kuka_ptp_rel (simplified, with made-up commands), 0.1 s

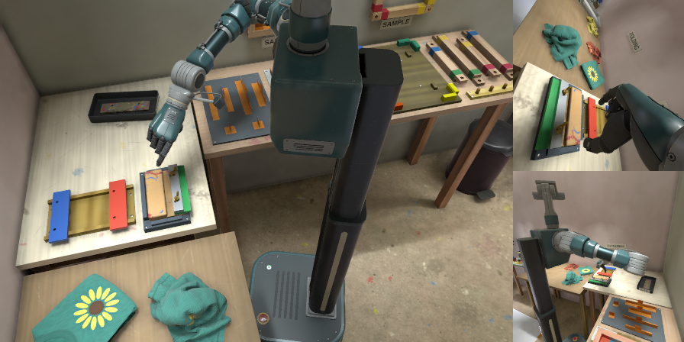R joints 58 61 -86 126 60 -30 -23, 421 -47 157, 36 12 -92, 6 99 15, 48, tips 15 4 124, 15 90 125, 6 44 74, -10 40 66, -21 39 59. Torso joints 836. Base. Camera 60 687 1005, 9 -63 -77, -99 -12 -1

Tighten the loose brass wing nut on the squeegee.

END
